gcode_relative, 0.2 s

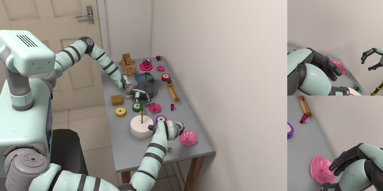R 637 -29 908, 11 11 -99, 80 58 16, 24, tips 12 21 104, 17 58 105, 4 58 105. L 534 201 909, -8 -98 -20, -100 8 0, 22, tips 13 -21 105, 18 -56 105, 4 -56 105. Base. Camera 329 -649 1754, 17 73 -67, 97 -22 1

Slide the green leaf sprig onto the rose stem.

T1 G91 G1 X-14.8 Y-1.5 Z-12.5 A-4.5 B3.7 C11.0 S24.7
